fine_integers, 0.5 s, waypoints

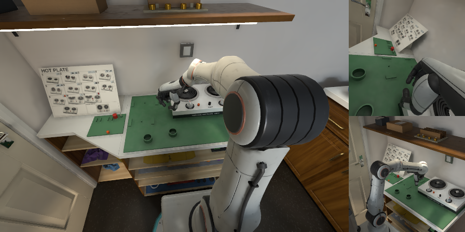R 597 119 108, -5 9 -99, 67 74 4, 6, tips 24 47 155, 25 86 157, 9 62 105, -14 57 94, -30 55 85. Base. Head -7 46. Camera 21 147 631, 69 -8 -72, -12 -99 0
59699,11884,10750,-11013,-28592,-1035,589,2390,4688,15492,2529,8619,15681,923,6195,10487,-1399,5707,9358,-3009,5522,8488,0,0,0,-1198,8001

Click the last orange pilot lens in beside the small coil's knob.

56561,30786,8139,-9391,-29587,-532,568,2399,4696,15492,2523,8582,15674,890,6203,10434,-1404,5715,9359,-3053,5548,8452,-1,3,1,-1201,8001
